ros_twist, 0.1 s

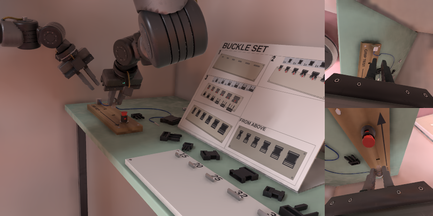R 382 -134 847, 40 43 -81, -73 68 0, 20. L 461 -11 876, 41 -45 -79, 58 -54 61, 14. Base. Camera -436 -539 1064, 93 28 -25, 30 -95 4

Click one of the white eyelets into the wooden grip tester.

right_twist: {linear: {x: 0.000, y: 0.000, z: -0.024}, angular: {x: 0.00, y: 0.00, z: 0.00}}
right_gripper: {position: 0.000}
left_twist: {linear: {x: 0.000, y: 0.000, z: 0.000}, angular: {x: 0.00, y: 0.00, z: 0.00}}
left_gripper: {position: 0.014}
cmd_vel: {linear: {x: 0.000, y: 0.000}, angular: {z: 0.00}}
